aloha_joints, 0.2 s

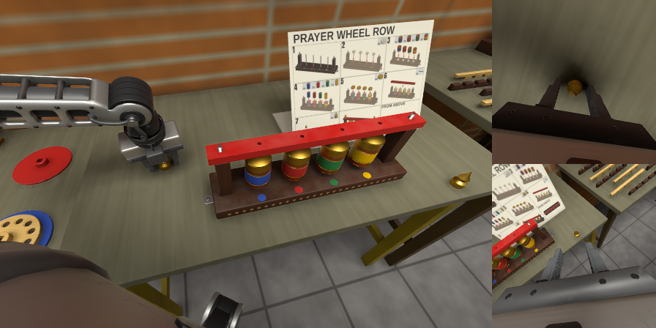R joints 91 93 -64 130 -95 71 32, 414 -339 1017, 70 10 -71, 15 -99 0, 43. L joints 84 79 -100 128 -116 80 99, 358 348 775, 18 19 -97, 72 -70 0, 48. Torso joints 297. Base. Head 22 49. Camera 112 30 1167, 61 25 -75, 38 -93 0
[1.466, 1.387, -1.745, 2.234, -2.027, 1.396, 1.719, 0.44, 1.592, 1.623, -1.122, 2.275, -1.662, 1.247, 0.554, 0.40, 0.297, 0.000, 0.000, 0.000, 0.387, 0.850]

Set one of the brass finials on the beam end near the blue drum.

[1.468, 1.388, -1.743, 2.235, -2.024, 1.398, 1.718, 0.37, 1.592, 1.623, -1.122, 2.275, -1.661, 1.247, 0.554, 0.40, 0.297, 0.000, 0.000, 0.000, 0.390, 0.849]
